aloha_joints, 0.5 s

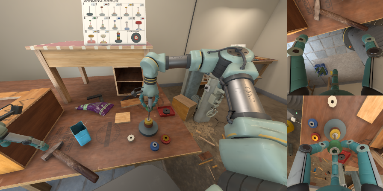R joints 123 44 -116 105 -98 99 -133, 472 -243 952, 0 0 -100, 92 -39 0, 36, tips 0 -26 146, 22 12 146, -23 13 146. L joints 110 56 -85 118 -117 130 -71, 398 269 986, 0 0 -100, 0 -100 0, 142, tips 0 82 147, 71 -41 147, -71 -41 147. Torso joints 245. Base. Head -25 33. Camera 106 -37 1301, 76 -35 -55, -42 -91 0
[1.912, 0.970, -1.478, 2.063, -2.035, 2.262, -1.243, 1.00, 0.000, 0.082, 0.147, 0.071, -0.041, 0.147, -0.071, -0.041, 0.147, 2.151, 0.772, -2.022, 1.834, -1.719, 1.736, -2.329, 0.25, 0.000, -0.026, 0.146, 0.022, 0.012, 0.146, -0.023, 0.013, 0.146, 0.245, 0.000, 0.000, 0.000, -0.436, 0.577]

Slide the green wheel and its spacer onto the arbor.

[1.911, 0.970, -1.479, 2.062, -2.035, 2.262, -1.244, 1.00, 0.000, 0.082, 0.147, 0.071, -0.041, 0.147, -0.071, -0.041, 0.147, 2.077, 0.784, -2.029, 1.869, -1.758, 1.662, -2.268, 0.15, 0.000, -0.019, 0.144, 0.011, 0.006, 0.141, -0.012, 0.008, 0.141, 0.245, 0.000, 0.000, 0.000, -0.436, 0.577]
